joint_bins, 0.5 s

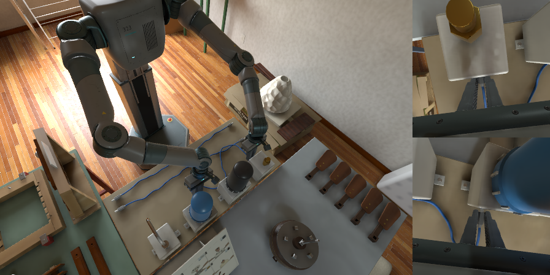R joints 77 22 -106 72 -117 73 64, 734 -218 53, 22 -28 -93, -10 -96 26, 16. L joints 68 16 -82 55 -114 72 34, 776 140 53, 15 -1 -99, -11 -99 0, 16. Torso joints 820. Base. Camera 901 -400 1017, -33 40 -85, 69 72 6

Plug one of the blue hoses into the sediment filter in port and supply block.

129 130 128 135 126 130 132 16 127 137 127 148 126 133 140 0 128 129 128 128
